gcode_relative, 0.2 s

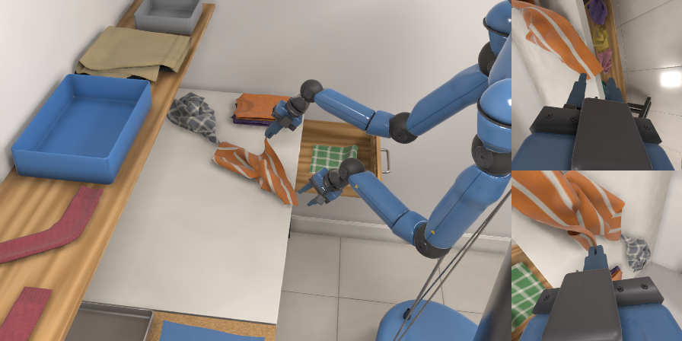R 735 -288 875, 58 10 -81, 79 14 59, 2. L 544 -84 808, 59 -22 -77, -72 28 -63, 38. Base. Camera 263 1408 2083, 23 -75 -62, -95 -31 2

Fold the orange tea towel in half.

T1 G91 G1 X0.0 Y0.0 Z0.0 A0.0 B0.0 C0.0 S0.0
T2 G91 G1 X-9.8 Y-1.1 Z-6.4 A-1.7 B-5.4 C4.1 S41.0
